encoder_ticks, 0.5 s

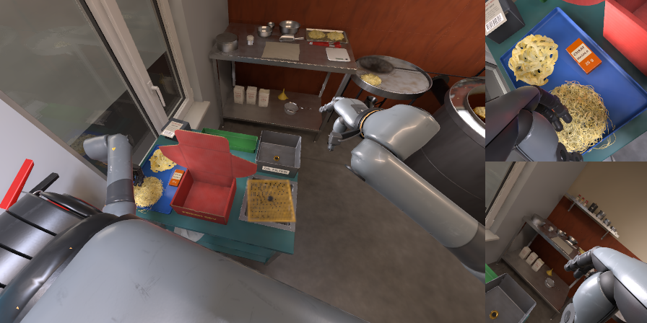R joints 35 51 -43 131 22 -69 53, 558 -63 434, 31 12 -94, 88 34 33, 96, tips 17 -13 122, 29 106 123, 6 107 125, -18 107 121. L joints -2 19 40 85 17 -95 -31, 269 590 116, -58 -10 -81, -80 -13 59, 42, tips 17 -18 123, 26 -77 125, 6 -75 124, -15 -74 121. Torso joints 873. Base. Head 22 55. Camera 117 27 797, 53 21 -82, 37 -93 0
2447,2634,1564,3542,2299,1264,2647,96,17,-13,122,29,106,123,6,107,125,-18,107,121,2023,2267,2507,3013,2237,966,1695,42,17,-18,123,26,-77,125,6,-75,124,-15,-74,121,873,0,0,2048,2297,2673

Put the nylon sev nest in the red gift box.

2447,2634,1565,3543,2299,1264,2647,96,17,-13,122,29,106,124,6,107,125,-18,107,121,2011,2248,2523,3019,2254,1016,1682,17,17,-29,124,25,-62,125,6,-63,125,-14,-63,121,873,0,0,2048,2297,2673
